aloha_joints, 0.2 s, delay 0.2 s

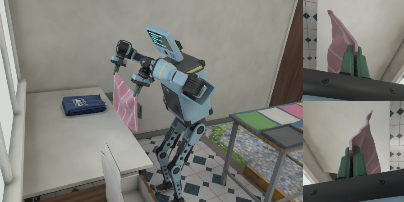R joints 131 49 -79 113 97 -97 -24, 467 -213 1202, 34 6 -94, -94 3 -34, 3. L joints 144 48 -96 112 100 -90 -27, 473 214 1199, 35 -1 -94, 94 -1 35, 3. Torso joints 459. Base. Camera 1002 1477 1769, -41 -82 -40, -90 43 6
[2.511, 0.835, -1.675, 1.955, 1.749, -1.570, -0.470, 0.03, 2.290, 0.859, -1.385, 1.971, 1.688, -1.694, -0.416, 0.03, 0.459, 0.000, 0.000, 0.000]

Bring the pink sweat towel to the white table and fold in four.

[2.511, 0.835, -1.675, 1.955, 1.749, -1.570, -0.472, 0.00, 2.290, 0.859, -1.384, 1.971, 1.688, -1.694, -0.414, 0.01, 0.459, 0.000, 0.000, 0.000]
